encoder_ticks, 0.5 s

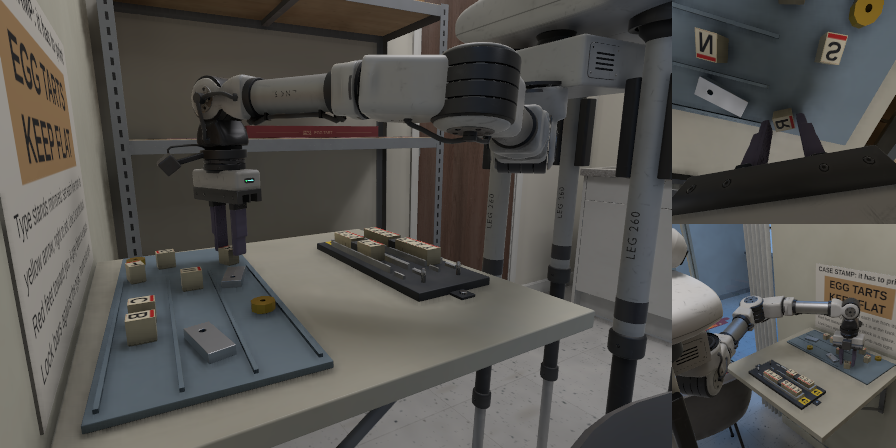R joints -34 100 89 91 80 91 -82, 777 -116 38, 0 -1 -100, 41 -91 1, 35. Torso joints 587. Base. Camera 913 515 194, -45 -87 -20, -88 47 -2
1659,3184,3059,3089,2959,3078,1118,35,587,0,0,2048

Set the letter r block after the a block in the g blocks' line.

1659,3180,3064,3090,2963,3073,1118,14,587,0,0,2048
